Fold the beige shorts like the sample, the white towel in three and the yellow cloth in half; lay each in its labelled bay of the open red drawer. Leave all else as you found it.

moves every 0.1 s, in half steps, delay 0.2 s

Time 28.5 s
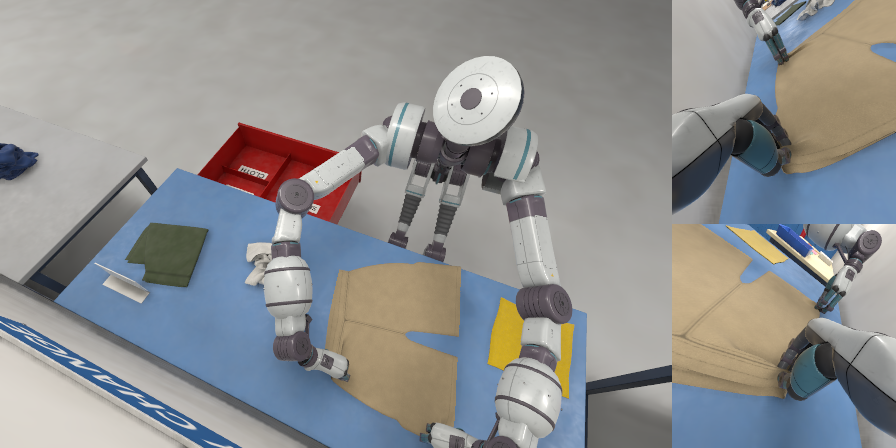C558 R494798296500600500593500464000t522552649i530572653m506572653e463709407 L574797247500600500597500476000t523448649i529430653m506428652e655744331

R504510498t502515494i499486495 L494510500i500514495m500503499
R504510498m501494498 Lt501485495m500503499
R502508498 L496510500
Rm500493497 Lt501485494m500503499
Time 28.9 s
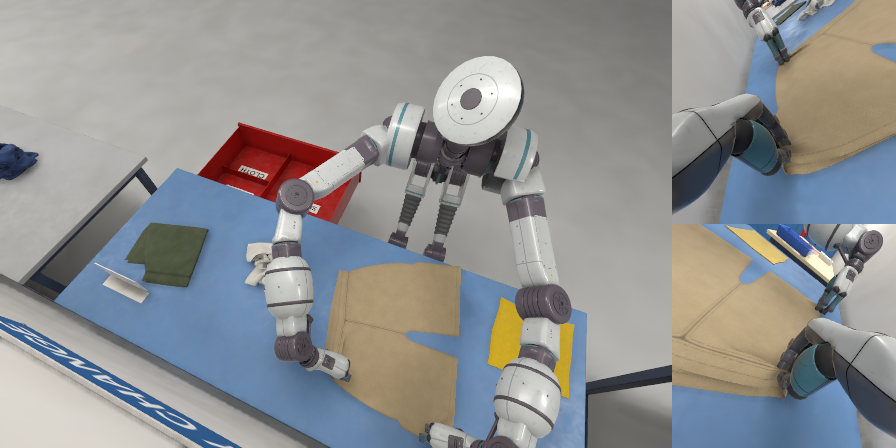C558 R495798296500600500593500464000t522552650i530572653m506572653e464709407 L573797247500600500597500476000t523447649i529430653m506429652e654744331

Rt503516494i500486495 L498510498t501484493i500516494m500503499
hold
Lt501484494
R500510500t503517494i500486495 Lm501503500
Li499516494
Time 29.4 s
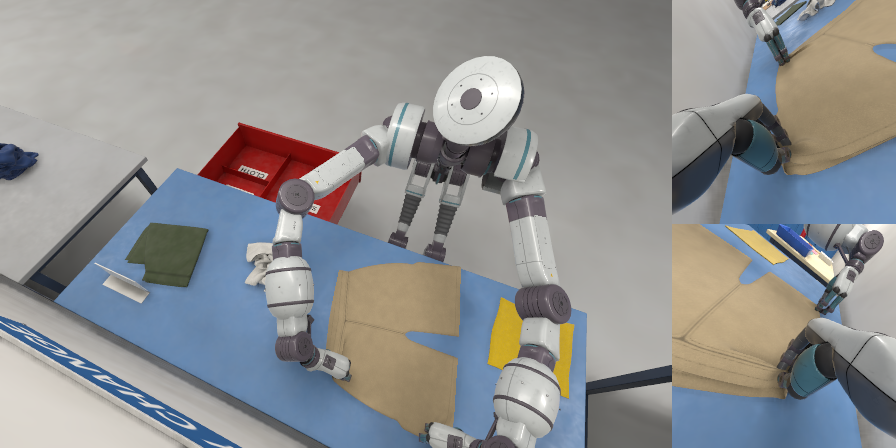C558 R496797296500600500593500464000t522552650i530571654m506571653e464709407 L572797247500600500597500476000t524447650i530429654m506432651e654744331

Li499517494
Ri499485494m500493497 Lt501483493m500503499
R498506500e492532508 L500504498
R498496500t503517493m500492497e490530510 L500492500t501482493i499517494m500503499
R498484502 L500474502
R500466504 L502452506498498500500i500518493m500503499
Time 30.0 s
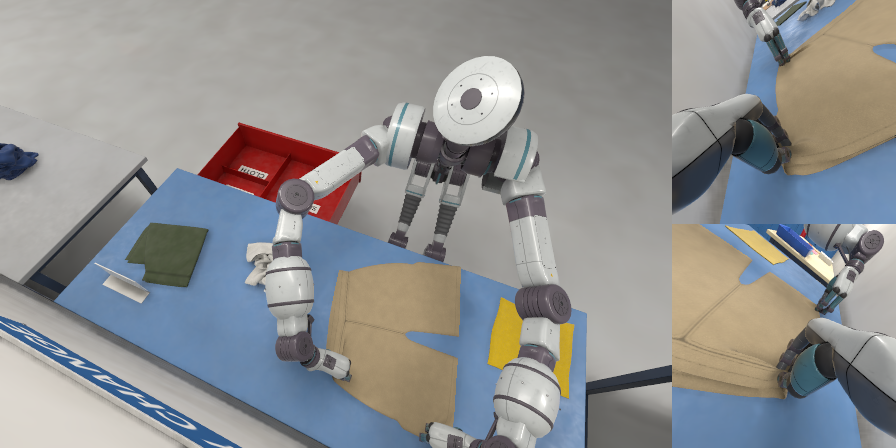C558 R496797296500600500593500464000t522552650i530571654m506571653e463713408 L573796247500600500597500476000t524447651i530430654m506433652e655744331

R502458506496500502500t503518493 L504438512496498502500t501481492i500519493m500503499
R502462508492500502500 L506436516492500502500
R502468510490500502500i499484494 L504440518492500502500t501481492
R502470508490500502500 L504442518492500502500m500502499e546486502
